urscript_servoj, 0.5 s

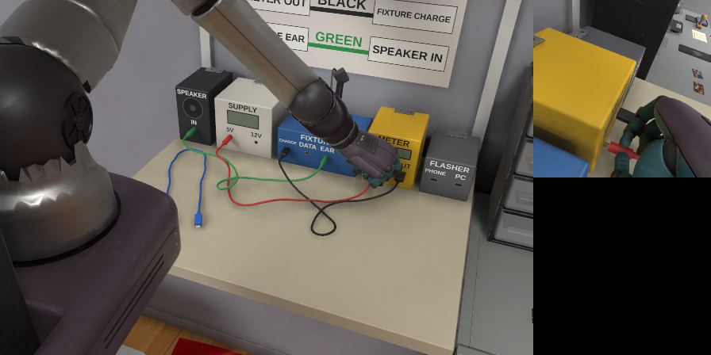R joints -7 75 -38 85 -26 6 130, 609 -277 27, 39 -3 -92, -7 -100 0, 0, tips 17 36 106, 19 56 108, 7 45 63, -10 43 55, -22 42 51. Torso joints 825. Base. Camera -256 -306 579, 80 23 -55, 28 -96 1
servoj([-0.1260, 1.3077, -0.6596, 1.4843, -0.4590, 0.1117, 2.2608])
rq_move(255)
set_thumb([0.017, 0.036, 0.106])
set_index([0.019, 0.056, 0.108])
set_middle([0.007, 0.045, 0.063])
set_ring([-0.010, 0.043, 0.055])
set_little([-0.022, 0.042, 0.051])
set_torso([0.825])
set_base([0.000, 0.000, 0.0000])

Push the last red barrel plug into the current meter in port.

servoj([-0.1239, 1.3083, -0.6543, 1.4726, -0.4522, 0.1238, 2.2655])
set_thumb([0.020, 0.053, 0.095])
set_index([0.023, 0.040, 0.097])
set_ring([-0.011, 0.043, 0.056])
set_little([-0.021, 0.042, 0.051])
set_base([0.000, 0.000, 0.0003])
